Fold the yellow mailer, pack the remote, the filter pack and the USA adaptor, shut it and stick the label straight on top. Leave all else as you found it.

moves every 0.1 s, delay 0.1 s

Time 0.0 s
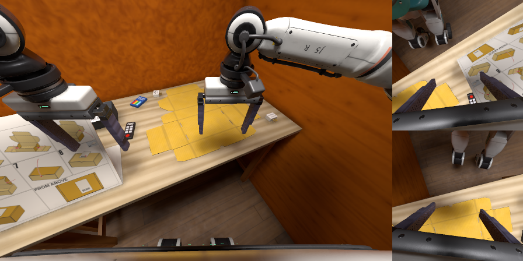C549 R523583321500600500400500497128e594525298 L436577301500600500400500497128e384492249 E499549

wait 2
L503500502501501499500
L507499506503501496500e500499497
L510498510505502494500e500497495
L514496513507503492500e499497493
L518494517510504490500e499497492
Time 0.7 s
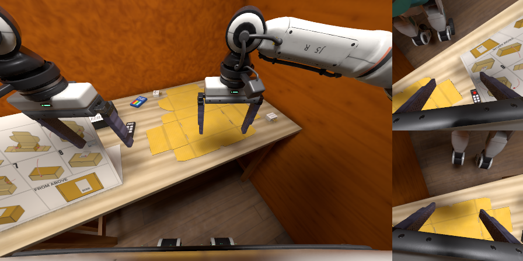C549 R523583321500600500400500497128e594525298 L440577304507600505400507500128e384492248 E499549

L521491521512504489500e499497490
L523487525515505488500e499496488
L525482528517505486500e499496486
L525475530520505485500e498496485
L524468532522505485500e498496484
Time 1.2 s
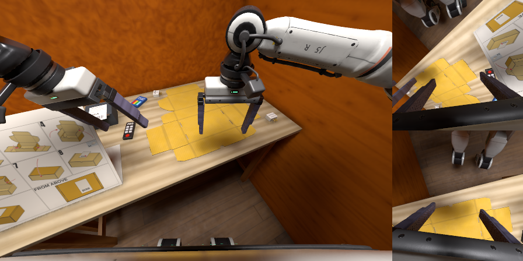C549 R523583321500600500400500497128e594525298 L452570317530591530405527513128e384489243 E499549

L522460533524505486500e498497483
L518453533527504486500e498498482
L514446531529503486500e498498481
L508440528530501487500e498498481
L502435524530500488500e499499481
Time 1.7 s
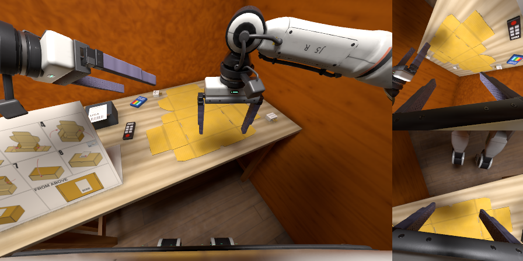C549 R523583321500600500400500497128e594525298 L461545334553556564415538537128e383488234 E499549

L496432519531499489500
L489430514531496490500
L485431507530495491500e500499482
L480433502529494492500e499501484
L476438498527493492500
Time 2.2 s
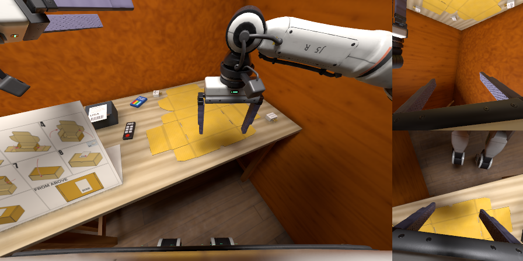C549 R523583321500600500400500497128e594525298 L456508342554503584419526552128e382488223 E499549

L475443493525493493500
L475450489522492494500
L475457487520492494500
L477464487517493495500e500501492
L480472489513494496500e501500493
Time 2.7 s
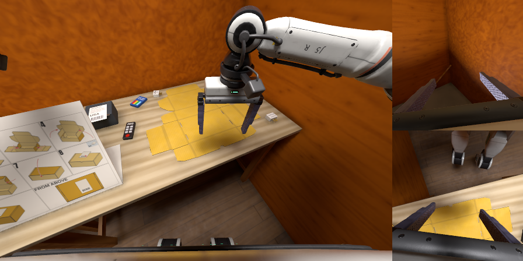C549 R523583321500600500400500497128e594525298 L443480336541462583414513549128e382490216 E499549

L486480490510495497500e501500495
L491487493507497498500
L495493497503498499500
hold
hold
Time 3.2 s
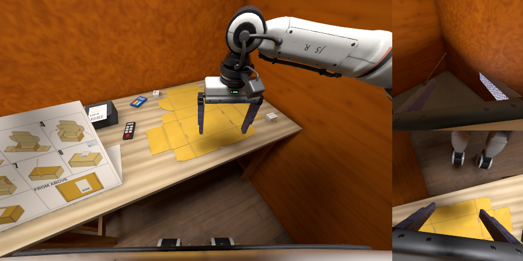C549 R523583321500600500400500497128e594525298 L437472333534449579411510544128e382490213 E499549

hold
L500501500
R503501503500502501500 L499505497501501501460
R509503510499509505500 L497515491503503505460
R515505519499516509500 L497527485505505509460e483526493
R518507527498522512500 L501539482506506513500e486524492
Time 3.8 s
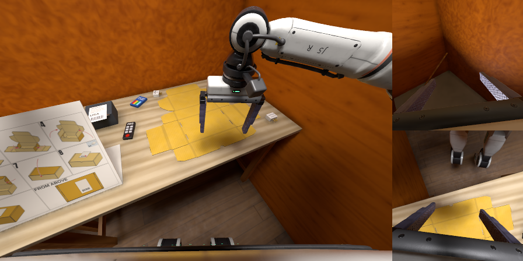C549 R525583323497600500400497503128e596526297 L437475331537449578412507546128e379493212 E499549

R517507532498526513500 L508546481506506516500e491517496
R514507533498528512500 L515549483506506518460e494510502
R510506533498529511500 L520548486506505518460e496506509
R506506533498529510500 L525547490506504518478e495507514
R503505532498529510500 L528546493505504517500e493510518
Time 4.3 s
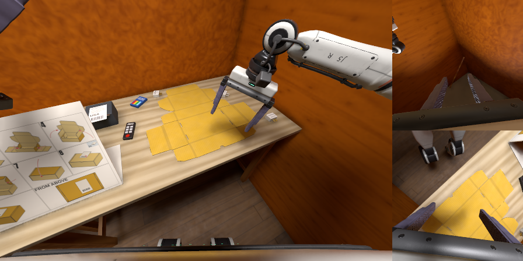C549 R533587340475597502416477549128e607533291 L442499322559455567419476554049e374502212 E499549

R500504532498529509500 L531544495504503517500
R498504531498529508500 L533542496504502517500
R495504531498529508500 L535541498504502517500
R494503529498527508500 L533538499504501515500
R495503524498522506500 L527530500503501512500
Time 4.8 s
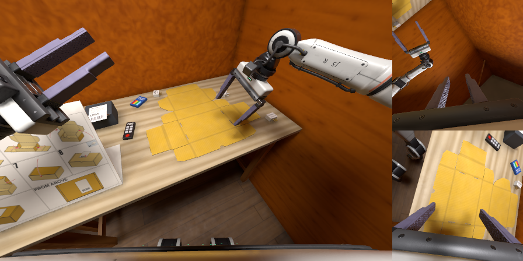C549 R532589357464592515459470586128e607536292 L459523319574471561434448554046e369512222 E499549

R497503519499518505500 L522524500502501510500
R497503517499516505500 L521521500501500509500
R496503520499518506500 L522525501502500510500
R494504524499522507500 L525531503503499512500
R493505528498525508500 L529535504504499513500
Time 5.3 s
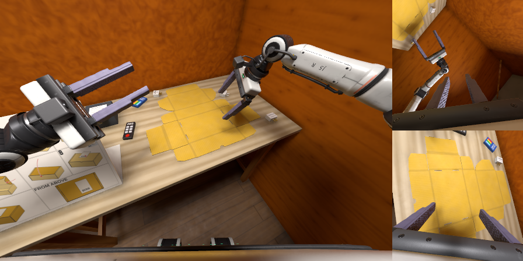C549 R530591369461588526497471596128e603538294 L472537319579483559447433552046e365543227 E499549

R492506531498527509500 L533540502505500515500
R492506533498528510500 L532544501505499516500
R491506534499529510500 L529546501506498516500
R491507534499529510500 L525547502507498515500
R491508533499529511500 L521549503507497515500
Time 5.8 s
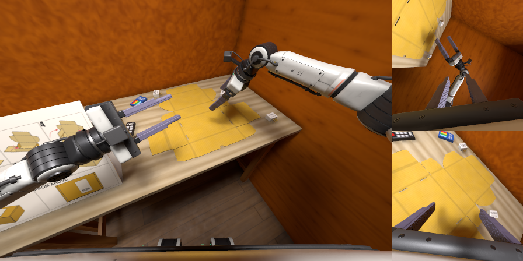C549 R525594386464583542549479585128e595540298 L489559321580498561466416543046e376574236 E499549

R491509534499529511500 L517551503508496515500
R491509534500529511500 L512552503510496514500
R491508532500527510500 L507549504510496513500
R492507527500523509500 L501542503509496510500
R494505519501516506500 L498530502507497507500
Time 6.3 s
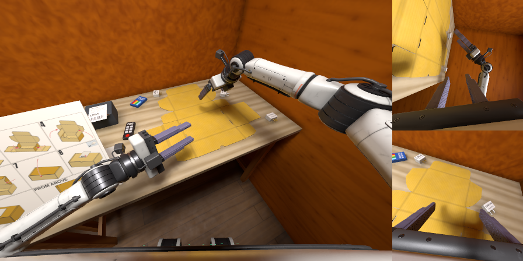C549 R520599404474578557588495547128e579544303 L497586323574508567488404526046e388592233 E499549

R497503509501508502500 L498514501
L500503500
hold
L500500500
B497500501
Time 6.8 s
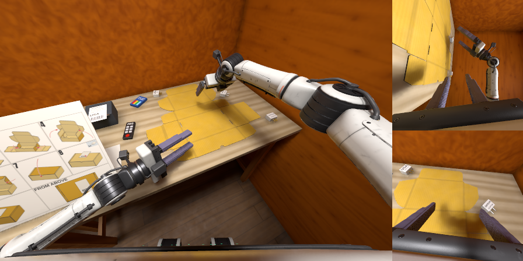C549 R518600409479577561594500534128e572544304 L497594324572508569493402519046e391595228 E499549

B488500504
R500499500 B473500509
B458500514
B448499517
B445499518
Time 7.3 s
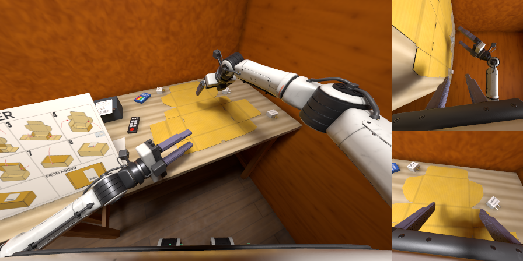C549 R518600409479577560594500534128e572544304 L497594324572509569493402520046e391595228 E499549

B448499517
B457499514
B470500510
B486500504
hold
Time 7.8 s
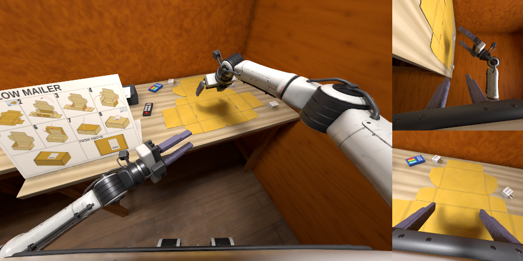C549 R518600409479576561594499534128e572544305 L497594324572508569493402519046e391595229 E499548

hold
hold
hold
hold
hold
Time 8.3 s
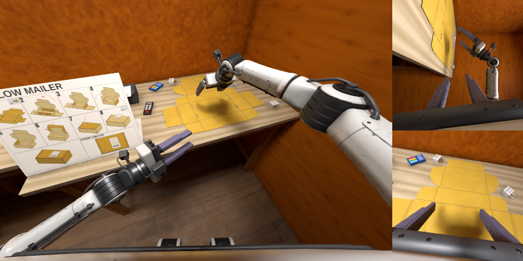C549 R518600409479577561594500534128e572544304 L497594324572509569493402519046e391595229 E499549

R500511504 L501509494
R499522508501500501500 L502518487499500500500
R499531509 L504527483
R499534509501500500500 L507531481499500501500
R499532506501500500500 L511534482499500502500
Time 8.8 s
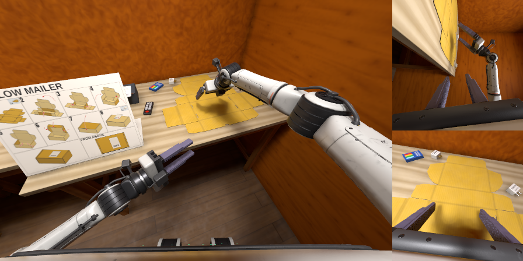C549 R518610412478576561594500534128e567549304 L498603318572509569493402520046e393597222 E499549

R500525503 L513534487
R501516501 L509527499500500500500
R500510500 L502518509501499498500
R500507500 L499509509
L499504504501500500500
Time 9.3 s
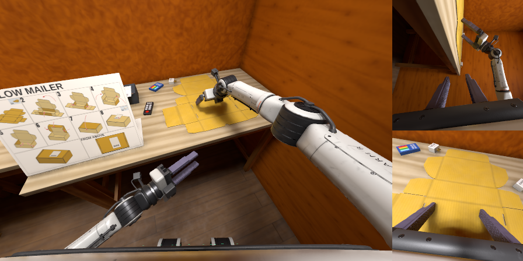C549 R518619414478575562594500534128e559554303 L502617316571509570493402520046e401602217 E499549

hold
hold
L500500501499500500500
hold
R500506495
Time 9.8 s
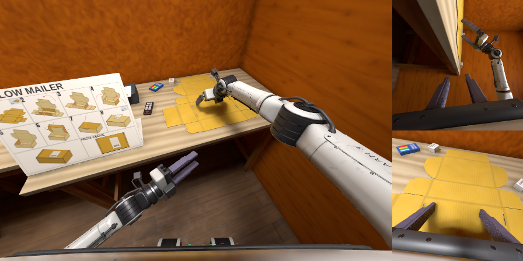C549 R518619414478575562594500534128e559555303 L502617317571509570493402519046e401602217 E499549

R500506486
R500506473
R501506462
R501506456
R501506452
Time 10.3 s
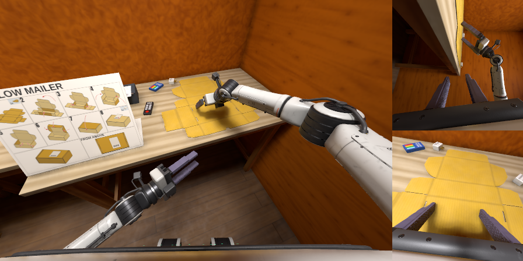C549 R518619403478574563594500533128e575554302 L502617316571509570493402520046e401602217 E499549

R501506450
R501506449
R501506449
R501506449
R501506450e521500489
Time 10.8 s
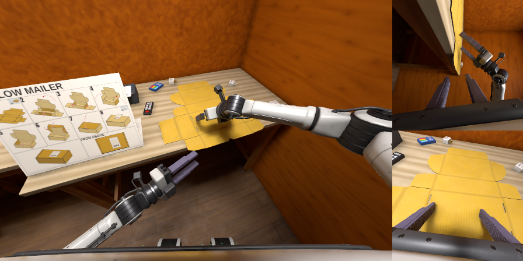C549 R518619378477574564594500534128e595554296 L502617316571509570493402520046e401602217 E499549

R501506449e518500490
R502506451
R502506457
R501506467
R501506481
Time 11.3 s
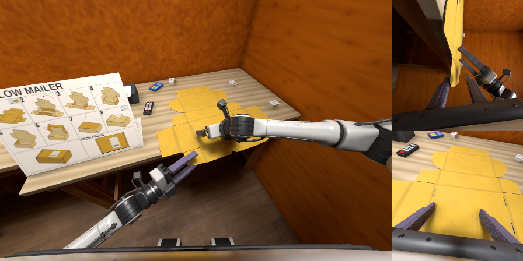C549 R519619355477574563594500534128e604555291 L502617317571509570493402520046e401602217 E499549

R501506491
hold
hold
hold
R503494495497500501500 L510501499500499500500
R506480494495499502500 L521502499
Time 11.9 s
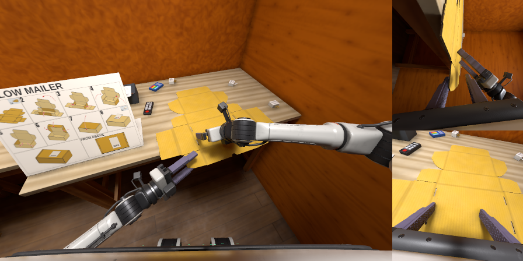C549 R519619353477574563594500534128e605556290 L502617316571509570493402520046e401602217 E499549

R512462496494499505500e519473492 L531502504500499500500
R516455493492499508500 L533503510500499500500
R515459493492498509500 L525502511500499500500
R513469494493498507500 L514501508
R512473495494498506500 L508502507
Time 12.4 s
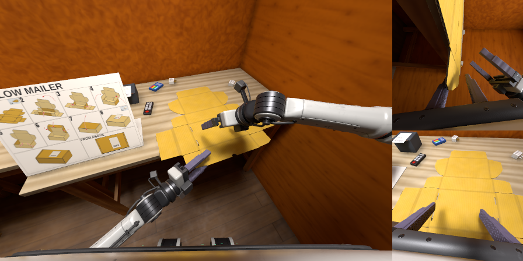C549 R525601349468578553593514535128e616545284 L516618320570508571492402519046e415609219 E499549

R511472496494499506460 L506501507500500501460
R504462498496500504460 L504501504500500500460
R496452500498500502460e498479503 L501500501500500500460e500500501
R493446500499499502500e495476505 Le501500499
R495446499499499502460 L500500500500500500470
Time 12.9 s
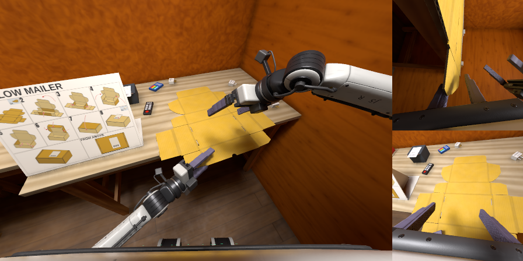C549 R528582347460579546590525535123e620536280 L519619322570509571492402519030e418610222 E499549

R500446497499499503460
R503446494497499505471 L500499500500500500500
R509447491496499507500 L500489499502500500500
R514449488495498509500 L499478499506500500500
R522454484492497512500 L498467498510501499500
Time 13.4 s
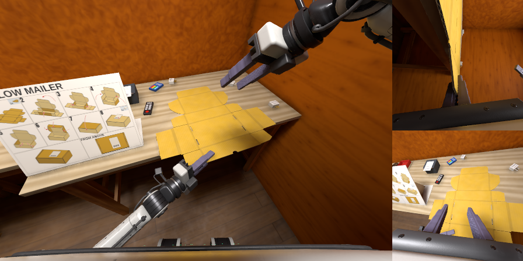C549 R529552345453578542587533536056e620527279 L519617322569507572492402517003e419611221 E499549

R529460481490496515500 L495461496513502499500
R535469477489496517500 L487464488513507499500
R539477474488495518500 L478470480512512499500
R542486473487494519500 L471476477513514499500
R545494474485494519500 L470480476512514499500
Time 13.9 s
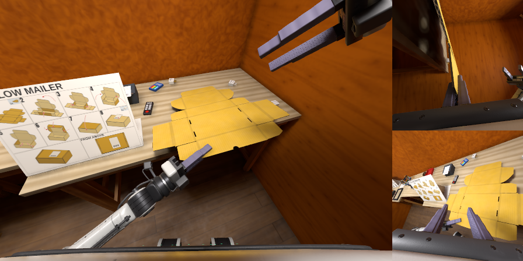C549 R546532334430567525571562532056e629529267 L513599317577493564492400498003e405605224 E499549

R546506478482494519500 L470485476509515498500
R544517483481494519500e508512481 L469488477506517498500
R537530491480494517500e504512492 L468493478503518499500
R530539497481494514500 L468497478501518499500
R521547504482494511500 L469499479501518499500
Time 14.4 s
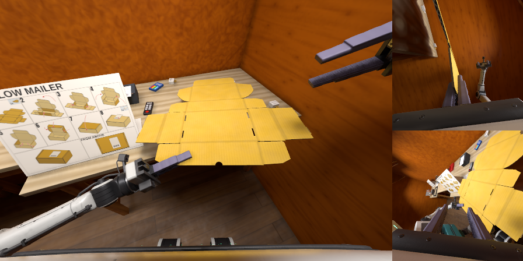C549 R569537324409542498541590513056e636536255 L496592303592484535488402488003e380582231 E499549

R515549508484495508500 L471500480501517499500
R509543509488496505500 L477501485500514500500
R505533508492497502500 L484500490500510499500
R502518505496498500500 L492500495
L498500498501501499500
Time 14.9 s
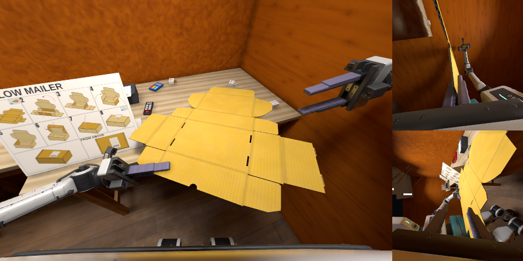C549 R577559327405525482527596492056e630545265 L482592294598484507484402492003e374571235 E499549

hold
hold
hold
hold
L501499501501500499500
R500500501
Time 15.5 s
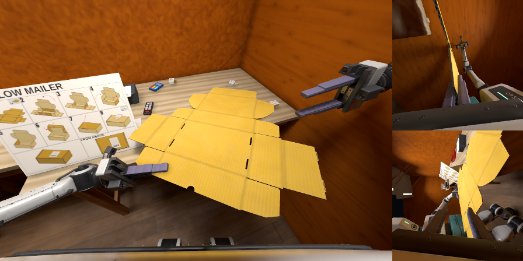C549 R577560328405526481528596491056e630545267 L482592293598484506484402492003e374571235 E499549

hold
hold
hold
R501509500499500501500
R502520500497501501500
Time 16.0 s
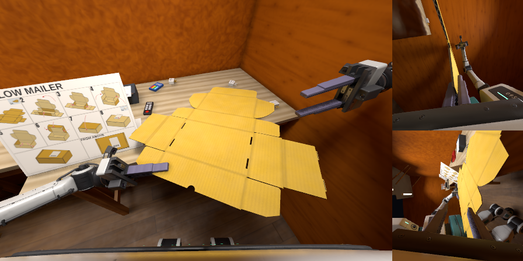C549 R577561328405526481528596491056e629545267 L482592293598483506484402492003e374571235 E499549

R502530500496501501500
R499534500496501502500
R491532498497500502500
R483527496498500501500
R473519494
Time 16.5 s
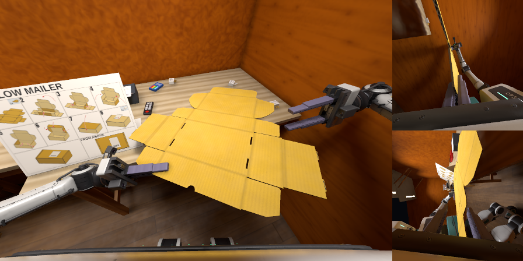C549 R575577327404522480525596485056e628551267 L482592293598483506484402492003e374571235 E499549

R468511494e505499490
R472506495
R480504496
R489502498
hold
